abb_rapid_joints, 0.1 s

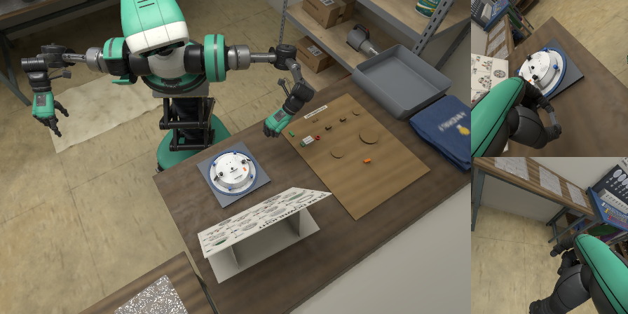R joints 122 105 -69 129 -85 87 -155, 398 -382 1013, 0 0 -100, 100 1 0, 55, tips 15 -1 125, 15 94 125, 6 43 74, -10 40 66, -22 39 60. L joints -38 71 73 110 116 -89 -53, 387 429 903, -1 0 -100, -50 87 1, 10, tips 15 -29 125, 15 -64 125, 7 -44 64, -10 -41 57, -21 -41 52. Torso joints 133. Base. Camera 1056 301 1870, -50 -2 -87, 1 100 -3
T_ROB_R: MoveAbsJ [122.3,105.1,-68.8,129.4,-85.1,87.2,-155.2], vmax, fine, tool0;
T_ROB_R: g_MoveTo 54.9;
T_ROB_R: Set_thumb [15.0,-1.0,124.5];
T_ROB_R: Set_index [14.8,94.4,125.1];
T_ROB_R: Set_middle [6.1,43.4,74.5];
T_ROB_R: Set_ring [-9.7,40.4,66.0];
T_ROB_R: Set_little [-21.6,39.2,60.0];
T_ROB_L: MoveAbsJ [-38.2,71.2,73.1,109.7,116.0,-89.0,-52.7], vmax, fine, tool0;
T_ROB_L: g_MoveTo 9.8;
T_ROB_L: Set_thumb [14.8,-29.4,124.6];
T_ROB_L: Set_index [15.1,-63.9,125.5];
T_ROB_L: Set_middle [6.8,-44.4,64.2];
T_ROB_L: Set_ring [-9.7,-41.4,57.3];
T_ROB_L: Set_little [-21.3,-41.4,51.9];
Set_torso [132.6];
Set_base [0.0,0.0,0.0];

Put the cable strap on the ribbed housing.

T_ROB_R: MoveAbsJ [122.3,105.1,-68.8,129.3,-85.1,87.2,-155.2], vmax, fine, tool0;
T_ROB_R: g_MoveTo 54.5;
T_ROB_R: Set_thumb [15.1,-0.9,124.5];
T_ROB_R: Set_index [14.6,94.2,125.9];
T_ROB_R: Set_middle [6.1,43.4,74.6];
T_ROB_R: Set_ring [-9.7,40.4,66.5];
T_ROB_R: Set_little [-21.4,39.2,60.1];
T_ROB_L: MoveAbsJ [-37.4,77.0,69.4,113.2,116.2,-81.4,-46.0], vmax, fine, tool0;
T_ROB_L: g_MoveTo 0.0;
T_ROB_L: Set_thumb [15.7,-38.2,122.6];
T_ROB_L: Set_index [16.2,-57.1,123.9];
T_ROB_L: Set_middle [6.8,-44.4,64.1];
T_ROB_L: Set_ring [-9.8,-41.6,57.2];
T_ROB_L: Set_little [-20.7,-41.1,52.6];
